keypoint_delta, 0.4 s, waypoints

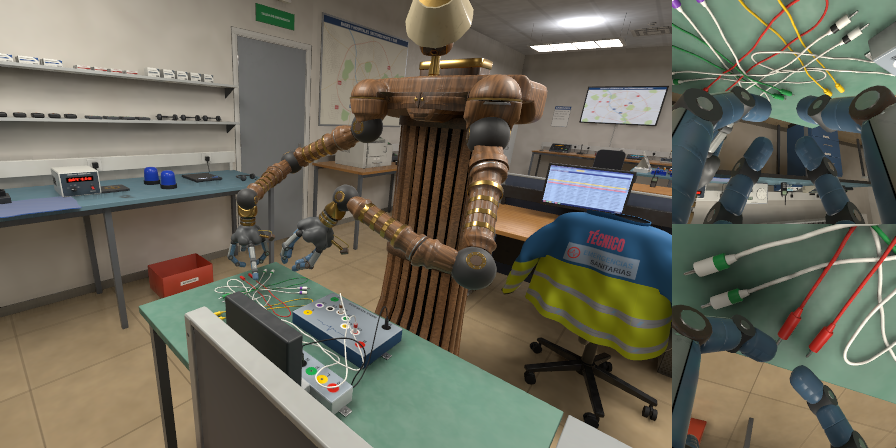R -326 615 1304, 0 100 0, -92 0 -39, 24, tips 0 -22 163, 146 0 158, 0 21 163, -146 0 157. L -120 476 1068, -58 81 10, 45 42 -79, 38, tips 0 29 179, 29 0 179, 0 -29 179, -28 0 179. Base. Camera 661, 2 30 95, 100 -5 0

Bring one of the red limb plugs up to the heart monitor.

R503544498497501499505501503t500500500i499500500m500500500r501500500 L500500500498498503502502496t500500501i500500500m500500500r500500500 B500500500
